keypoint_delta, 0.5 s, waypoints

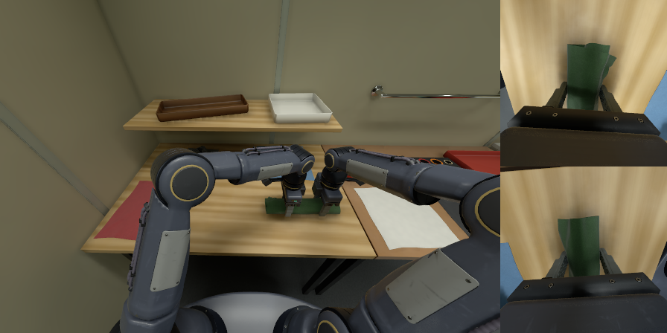R 258 526 364, 0 100 -1, 0 -1 -100, 59. L 135 526 363, 0 100 0, 0 0 100, 60. Base. Head 0 42. Camera 549, 0 67 74, 100 0 0

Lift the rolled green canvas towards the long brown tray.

R484500502498500497500500506 L484500502498499495500499504 B500500500 E500500
